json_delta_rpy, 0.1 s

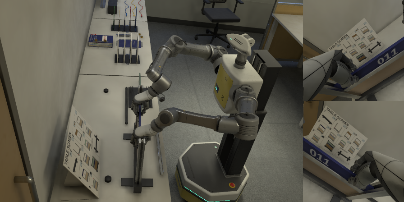R 671 188 239, 1 -1 -100, 99 -10 1, 6, tips 16 38 134, 26 60 135, 7 60 135, -11 46 60. L 696 427 240, 2 0 -100, -99 11 -2, 6, tips 17 -39 134, 26 -61 135, 7 -61 135, -11 -46 60. Base. Camera 894 1442 1317, -17 -77 -61, -98 15 9

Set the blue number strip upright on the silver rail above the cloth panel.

{"right": {"position": {"x": -0.3, "y": -0.2, "z": 4.0}, "index": {"index_x": 0.3, "index_y": 0.9, "index_z": -0.6}}, "left": {"position": {"x": -0.6, "y": 0.6, "z": 4.9}, "grip": 0.05}}
